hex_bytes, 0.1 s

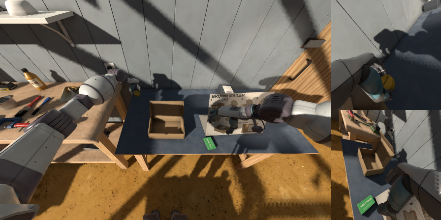R 300 514 337, 1 100 0, -66 1 75, 78, tips 21 9 153, 30 107 155, 6 107 154. L -254 625 757, 0 100 0, -49 0 -87, 50, tips 22 -20 153, 30 -90 155, 6 -91 155. Base. Head 0 49. Camera 1517, 0 75 66, 100 0 0

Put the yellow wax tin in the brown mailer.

8008008008008008005858008008008008008008008008008488807E78008007E3B53800800800800800800800800800800800800800800
